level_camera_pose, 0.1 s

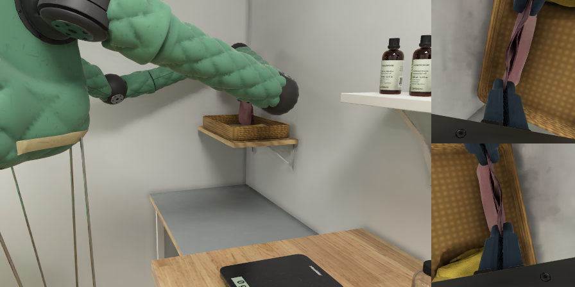R 139 116 1618, 23 87 44, 87 -38 29, 3. L 110 117 1716, 39 92 2, -88 38 -29, 3. Base. Camera 1360, 0 18 98, 100 0 0
R535529655523587544587462529003 L527529679539592502412538471003 B500500500

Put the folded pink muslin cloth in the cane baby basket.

R533532654525586544587459529000 L525532678541591503413540471001
